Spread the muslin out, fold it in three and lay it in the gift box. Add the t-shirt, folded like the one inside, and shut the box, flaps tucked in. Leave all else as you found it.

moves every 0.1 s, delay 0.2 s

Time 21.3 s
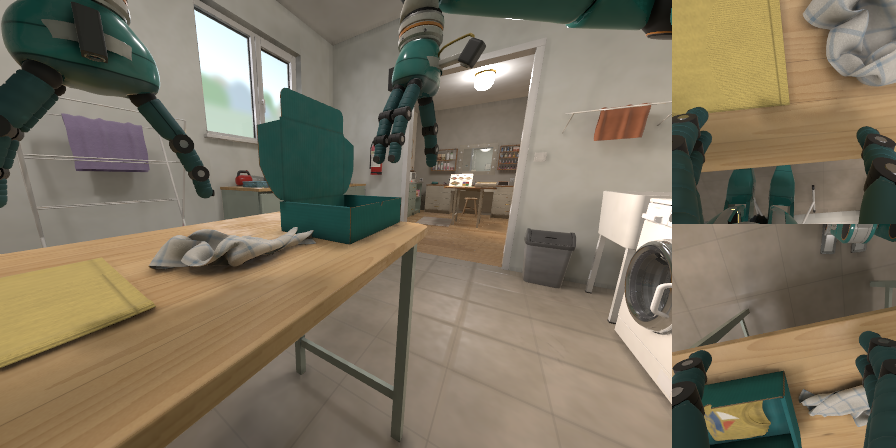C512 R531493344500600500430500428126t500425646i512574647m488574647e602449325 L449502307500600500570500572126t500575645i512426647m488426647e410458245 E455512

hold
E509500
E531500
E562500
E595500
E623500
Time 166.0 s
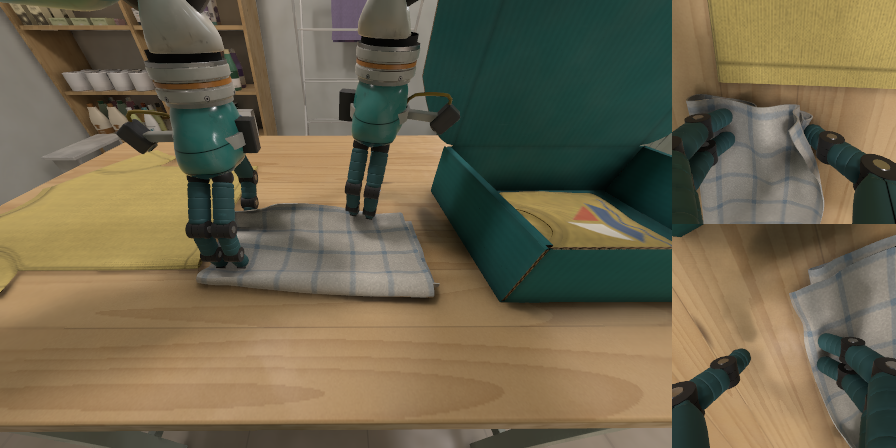C540 R514548323498600509471508405059t500461646i512538647m488538647e583473292 L473549307500600500501500600062t500526645i512447646m488447647e403482282 E500540

R508500500500501499500
R507500500500501499500
R507500501
R508500501
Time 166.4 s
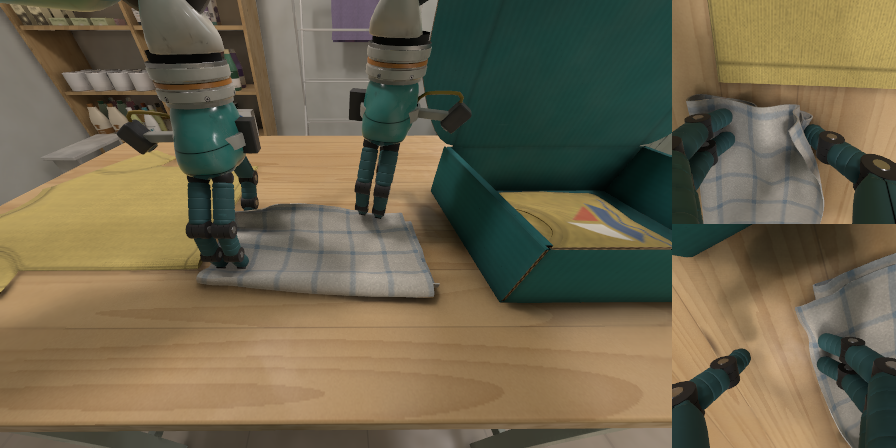C540 R517548324500600509470508405059t500461646i512538647m488538647e585472291 L473549307500600500501500600062t500526645i512447646m488447647e403482282 E500540

R508500501
R507500502
R507500502
R508500502
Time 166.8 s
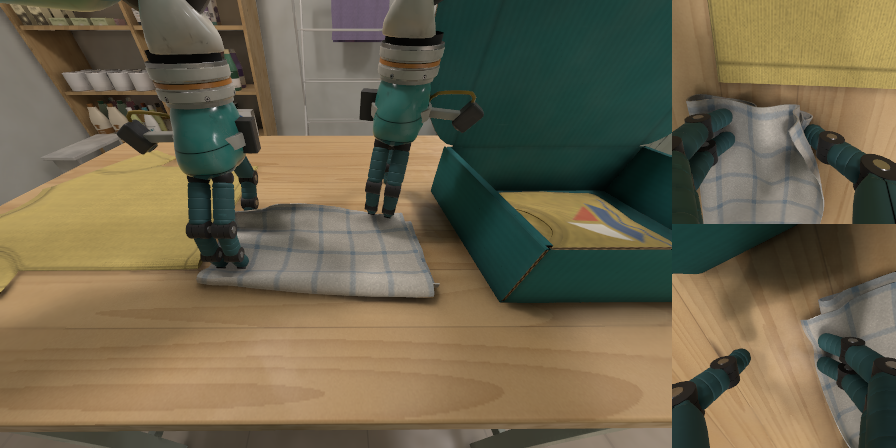C540 R521548324500600509469508405059t500461646i512538647m488538647e587472291 L473549307500600500501500600062t500526645i512447646m488447647e403482282 E500540

R508500502
R507500503
R507499503
R507499503
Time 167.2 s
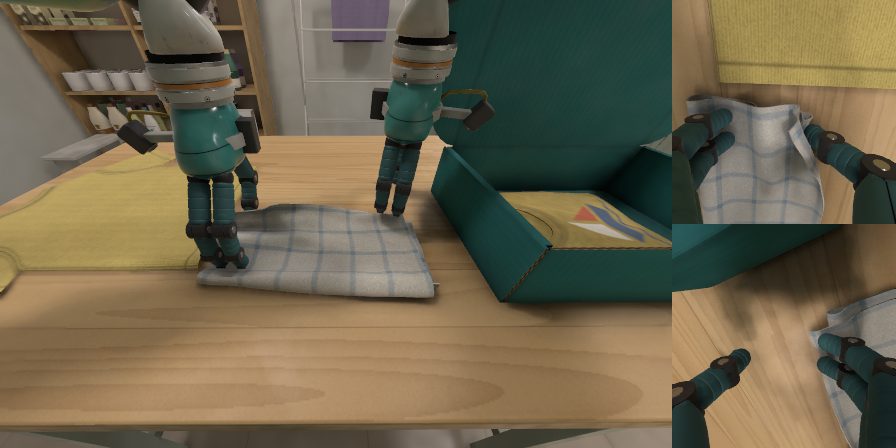C540 R524548325500600509469508405059t500461646i512538647m488538647e590472290 L473549307500600500501500600062t500526645i512447646m488447647e403482282 E500540

R505500502
R503500501
hold
hold
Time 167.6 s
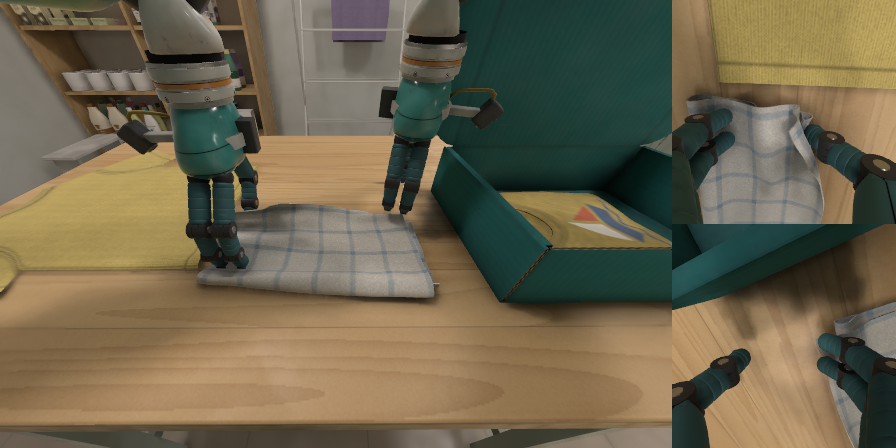C540 R527547326500600509469508405059t500461646i512538647m488538647e592471289 L473549307500600500501500600062t500526645i512447646m488447647e403482282 E500540

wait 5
R498496499500499500500
R496493497500497500500
R493490495500496500500
R491490494500495499500
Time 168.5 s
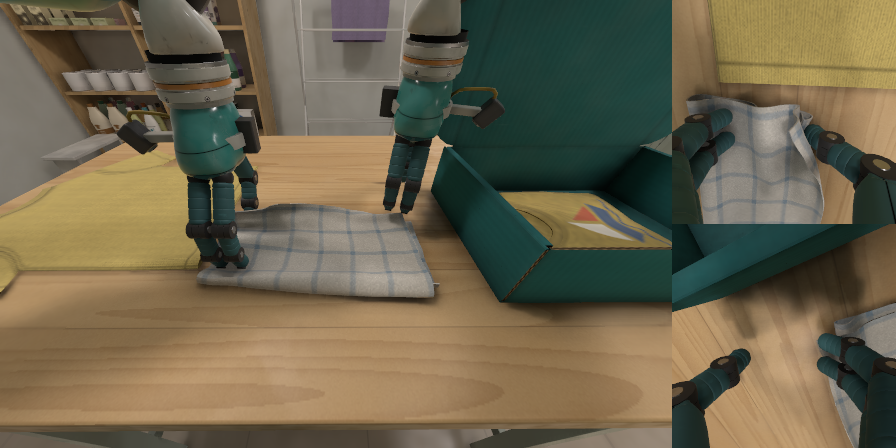C540 R527547326500600509470508405059t500461646i512538647m488538647e592471289 L473549307500600500501500600062t500526645i512447646m488447647e403482282 E500540

R489493492500494499500
R488496490500494500500
R488498489500495501500
R488499489500495501500
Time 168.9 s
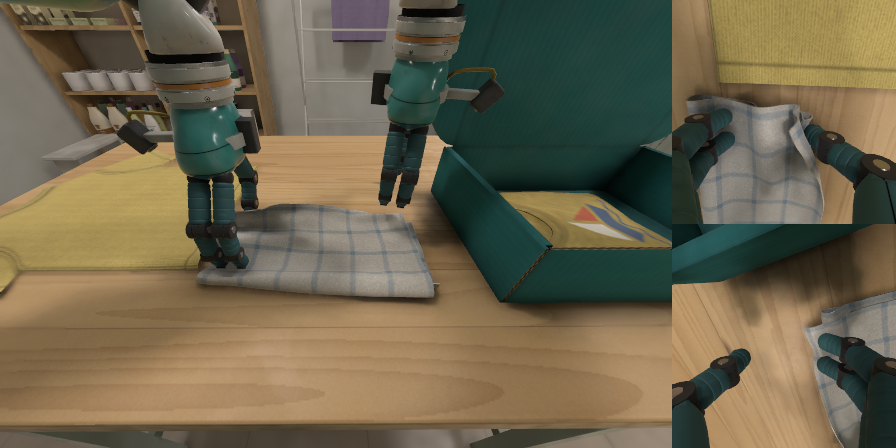C540 R523543323500600509477509403059t500461646i512538647m488538647e590469290 L473549307500600500501500600062t500526645i512447646m488447647e403482282 E500540

R488499489499495501500
R488499489499496501500
R488499488500496501500
R488500488500496501500
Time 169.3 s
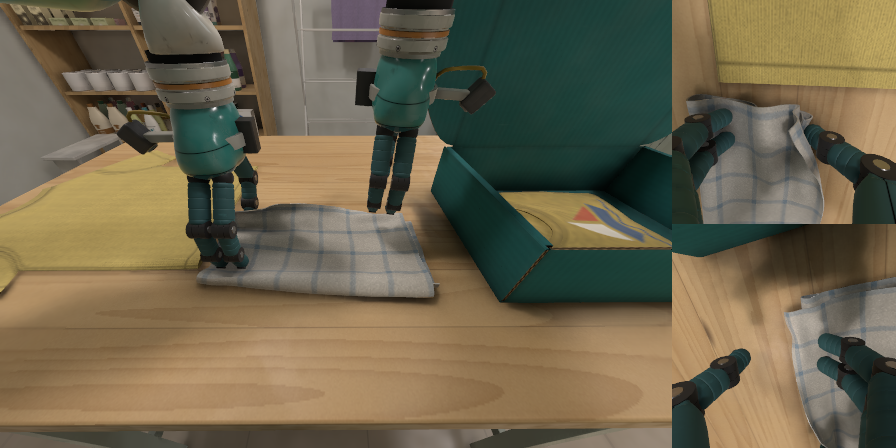C540 R518542318498600509485508402059t500461646i512538647m488538647e588469290 L473549307500600500501500600062t500526645i512447646m488447647e403482282 E500540

R488500489500497502500
R488500489500497502500
R488500489500497501500
R488500489500497501500
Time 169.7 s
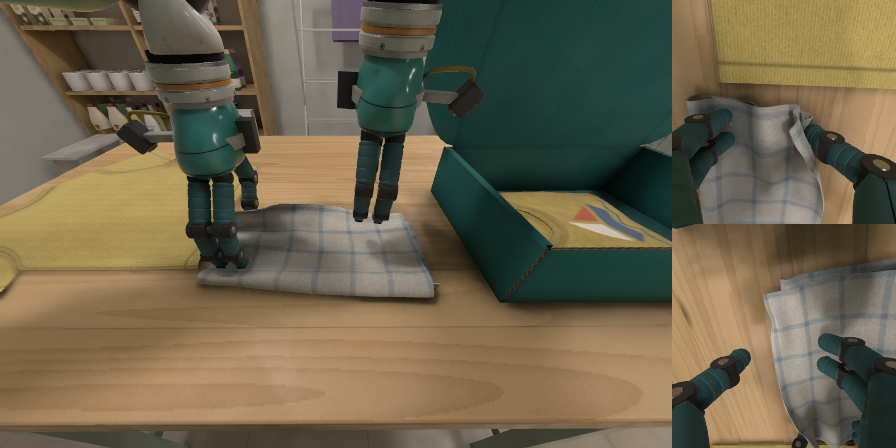C540 R512542313496600508490508401059t500461646i512538647m488538647e586470291 L473549307500600500501500600062t500526645i512447646m488447647e403482282 E500540

R488500489500497501500
R488500489500497500500
R487502489501497500500
R488505490501497500500
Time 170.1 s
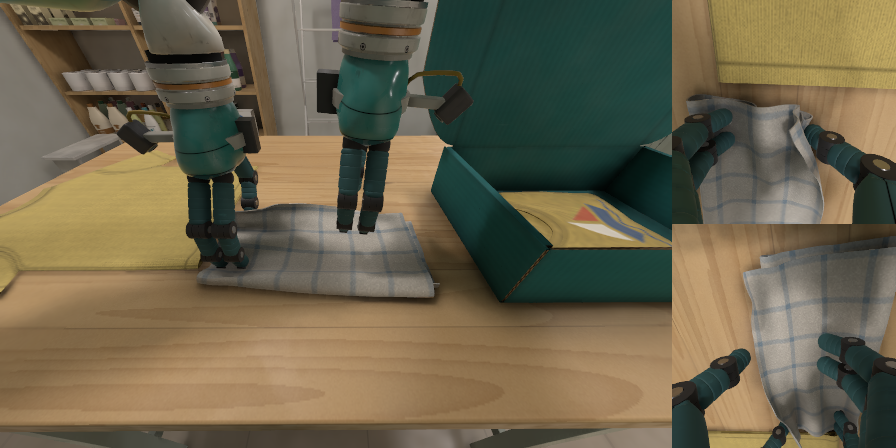C540 R507542308494599508494508400059t500461646i512538647m488538647e584470292 L473549307500600500501500600062t500526645i512447646m488447647e403482282 E500540

R489508490500498500500
R490510492500498500500
R493513494
R496514497
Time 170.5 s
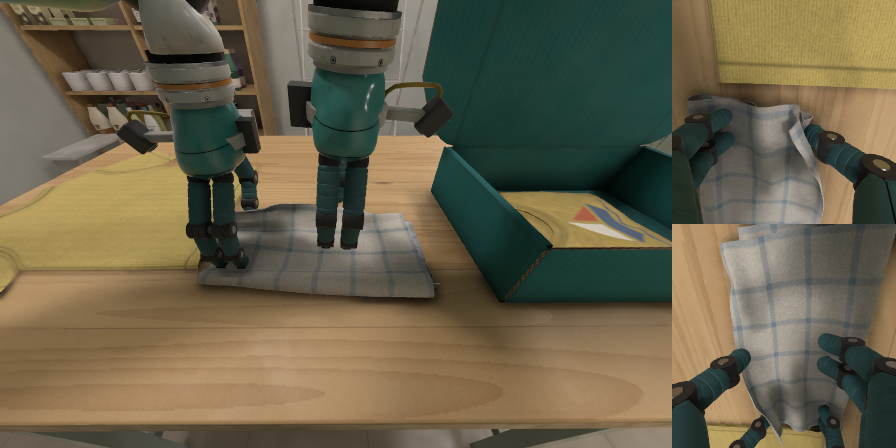C540 R502543304493599509498509400059t500461646i512538647m488538647e579472293 L473549307500600500501500600062t500526645i512447646m488447647e403482282 E500540

R498512499
R499507500
R500503500
hold
